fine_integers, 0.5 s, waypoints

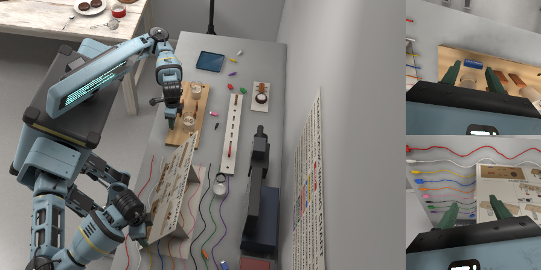R 390 -366 235, 13 2 -99, -25 97 -1, 72. L 359 245 74, -1 0 -100, 1 100 0, 57. Base. Camera 629 -853 1492, -7 59 -80, 99 15 2
38998,-36550,23544,-3845,29845,84,7196,35940,24547,7378,-123,-31325,16,5716,0,0,0

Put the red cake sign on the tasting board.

38992,-36555,23540,-3845,29843,85,7196,38566,21910,15035,-113,-31118,49,5716,-7,12,0
